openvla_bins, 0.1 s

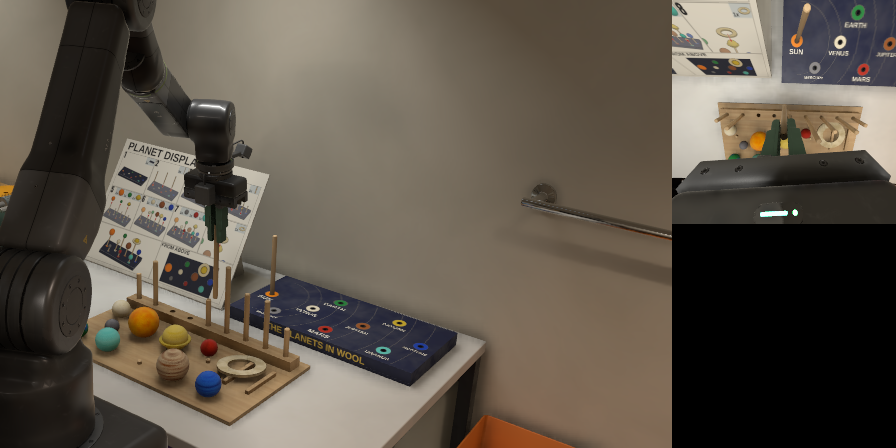R -227 20 1480, -4 91 41, 90 21 -38, 9. Base. Camera 731, 7 -94 -34

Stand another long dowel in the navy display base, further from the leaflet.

146 127 135 127 131 129 0 128 128 128
